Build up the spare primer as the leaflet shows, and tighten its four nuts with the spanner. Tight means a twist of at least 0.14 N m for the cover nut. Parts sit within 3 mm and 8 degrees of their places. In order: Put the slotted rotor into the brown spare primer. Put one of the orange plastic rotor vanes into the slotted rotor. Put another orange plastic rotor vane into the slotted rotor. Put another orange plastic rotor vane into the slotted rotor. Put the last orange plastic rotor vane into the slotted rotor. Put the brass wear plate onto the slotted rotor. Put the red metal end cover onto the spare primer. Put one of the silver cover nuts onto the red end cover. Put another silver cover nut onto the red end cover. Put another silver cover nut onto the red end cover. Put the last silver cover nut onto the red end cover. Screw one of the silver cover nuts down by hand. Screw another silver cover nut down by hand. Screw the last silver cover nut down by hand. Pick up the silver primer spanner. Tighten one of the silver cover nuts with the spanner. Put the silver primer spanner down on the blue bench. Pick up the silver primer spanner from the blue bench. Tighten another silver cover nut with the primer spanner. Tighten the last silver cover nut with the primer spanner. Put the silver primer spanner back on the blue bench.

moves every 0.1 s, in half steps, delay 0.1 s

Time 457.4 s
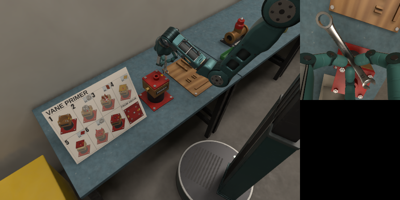C552 R515693465507599513546508411015t500486635i515509637m487508635e571655404

R501524497
hold
hold
hold
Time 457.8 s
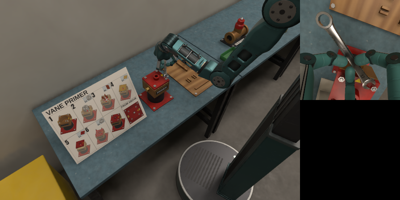C552 R515697465506599514547509412015t500486635i515509637m487508635e572655404

R498500497500500496500
R497500495499500494500
R498500492499502494500
hold
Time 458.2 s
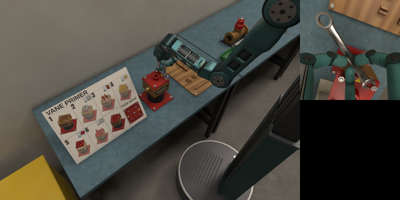C552 R515698464509599513547507412015t500486635i515509637m487508635e571655404

R501500497500500500500
hold
hold
R502498499
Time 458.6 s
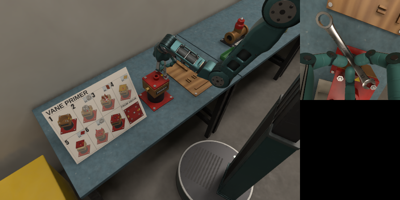C552 R515698463510599513547507412015t500486635i515509637m487508635e571655404

R504500500500502500500
R506500499500504500500
R506500499500506500500
R506500499500506500500t500501499
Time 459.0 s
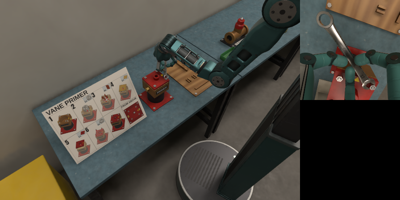C552 R516698463510599513545507411015t500486635i515509637m487508635e571655404

R508500498500510500500
R510500496500514500500
R509500495500514500500
R506500494500510500500
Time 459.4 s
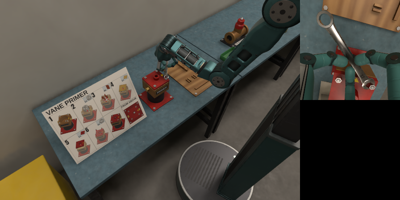C552 R517698463511599512536507407014t500486635i515509637m487507635e572655403

R504500495
hold
hold
hold
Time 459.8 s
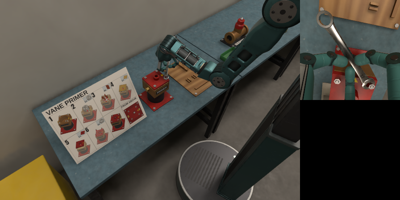C552 R518698462511599512535507406014t500486635i515509637m487507635e572655403

R501498494499502498500
R502498492500506496500
R504500491
R502500492500504500500
R506500494500508500500
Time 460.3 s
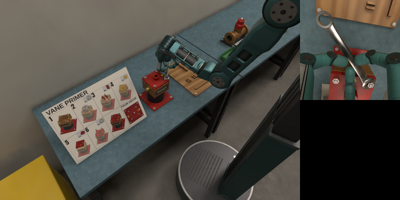C552 R519698461513598511532506405014t500486635i515509637m487507635e571655403

R510500496500514500500
R514500496500522500500
R518500496500530500500
R520498495500534500500
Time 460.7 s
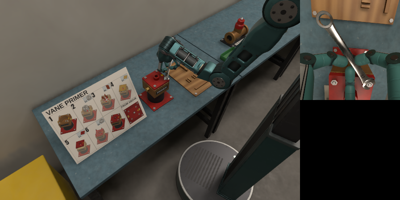C552 R521698460514599509519507402014t500486635i516509637m487507635e571655403

R519498493500534500500
R518498491499532498500
R520500490499532498500
R519500489500534500500
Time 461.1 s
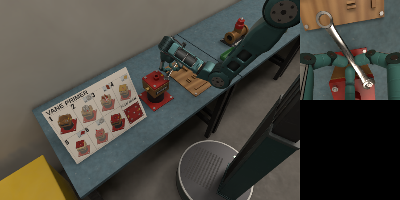C552 R525698458516599505494506400014t500487635i516509637m487507635e570654403

R519500489500534500500
R516498488499532498500
R515498486499534498500
R515500486502534499500
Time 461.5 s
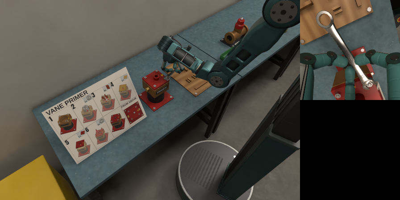C552 R529698456517599501469506405014t500487635i516509637m487507635e569654404

R514500484500532500500
R513500483500532500500
R513500483499532498500
R507498489499520498500
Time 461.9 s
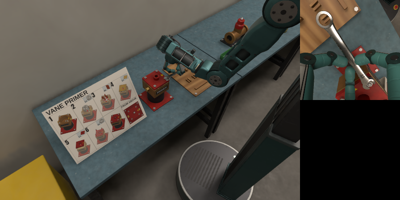C552 R532698452517599497447507416014t500486635i516509637m487507635e568654405

R502498496
hold
hold
R499500503493496497500
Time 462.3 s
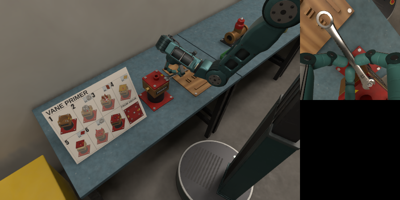C552 R533698451517598496442506419014t500487635i516509637m487507635e568654405

R497500507487492494500
R499500506488494496500
hold
R504500502
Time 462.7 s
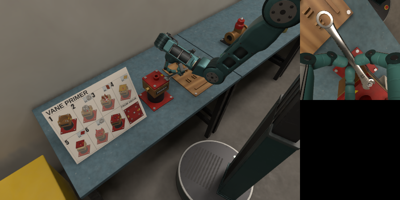C552 R532698452520597489445502417014t500487635i515509637m487507635e565652407

R505500504
R509498506
R510498508
R510500508
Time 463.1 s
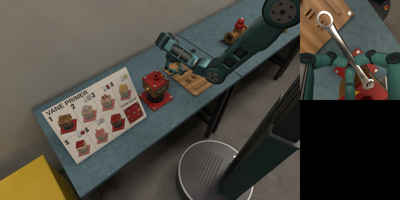C552 R534698453520597489445502417014t500487635i515509637m487507635e566652408

R510500508
R510498508
R508498509500498500500
R498498513500486500500
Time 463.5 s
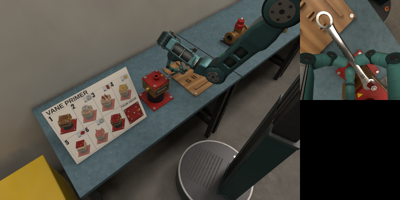C552 R536698455520597489445502416014t500487635i515509637m488507635e567653408

R487498517500474500500
R481498519502468499500
R479500520502466499500
R480500517500466500500
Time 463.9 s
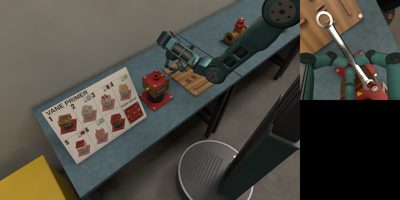C552 R533698459523597494465503406014t500487635i515509637m488507635e566652408

R479500515500468500500
R478498514501468502500
R477498512501466502500
R477500512500466500500
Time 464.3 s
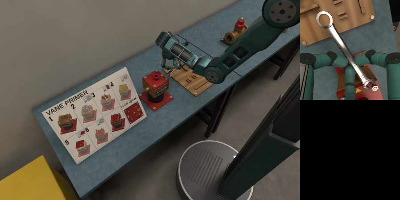C552 R527697463523597501492503400014t500487635i515509637m488507635e566652408

R476500510500468500500
R475500508500468500500
R475500506500468500500
R474500504499466503500
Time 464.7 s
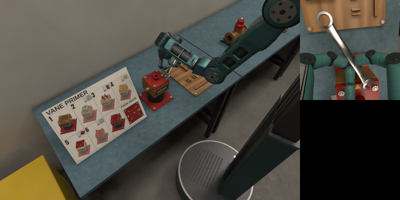C552 R522698465523597506513502401014t500487635i515509637m488507635e566652407

R475498501499468503500
R484498500500482500500
hold
hold
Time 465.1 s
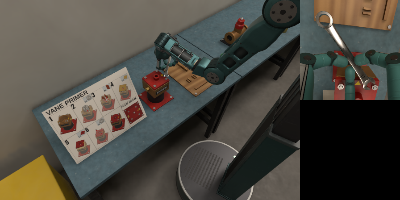C552 R519697465522597509528502404014t500487635i515509637m488507635e566652407

hold
R505502497499504494500
R509504495497508488500
R504502495498506489500
R501502494
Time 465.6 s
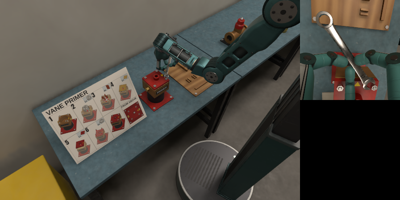C552 R520698464527596507525500403014t500487635i515509637m488507635e563651408

R500500496
hold
hold
R499498498
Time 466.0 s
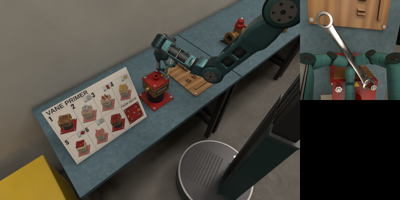C552 R520698463528596507524500403014t500487635i515509637m488507635e563652408

R496500498500498500500
R494500499500496500500
R494500499500494500500
R494498499500492500500
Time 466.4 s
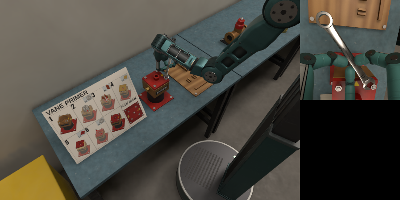C552 R519698463528596507526499404014t500487635i515509637m488507635e563652407

R493498497500490500500
R491500496500486500500
R492500495500486500500
R495500496498488501500
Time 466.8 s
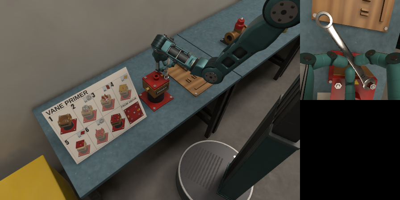C552 R518698463527596510535499406014t500487635i515509637m488507635e564652407

R496500498
R499500498500498500500
hold
hold
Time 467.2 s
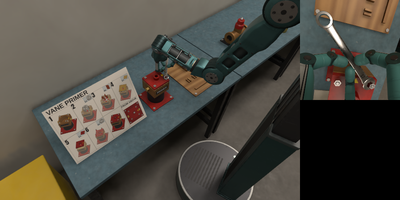C552 R517698462527596510539499408013t500487635i515509637m488507635e564652406

R499500494499496498500
R496500490500492496500
R499500491501496497500
R502500492500502500500
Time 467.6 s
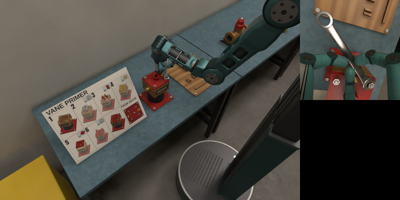C552 R516698461528595511541499409013t500487635i515509637m488507635e564652406

R506500494500508500500
R508500498500512500500
R513498499500522500500
R521498499500530500500
